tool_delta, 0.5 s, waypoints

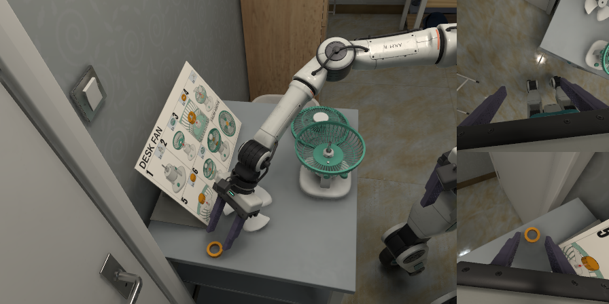R -131 875 444, -43 83 -36, -63 0 77, 59. L 316 600 287, 0 100 0, -33 0 94, 128. Base. Camera 926, -9 76 64, 99 12 0

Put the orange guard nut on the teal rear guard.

R501499539500500500500 B500500500
